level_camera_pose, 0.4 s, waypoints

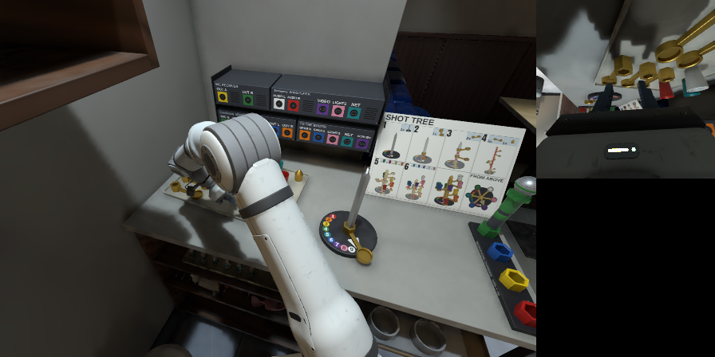R -81 551 568, 68 73 8, -12 -1 99, 44. Base. Head -6 39. Camera 621, 0 63 77, 100 0 0
R480638392568573508488499599044 B500500500 E500500

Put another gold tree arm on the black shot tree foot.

R482648392568573508488499599044
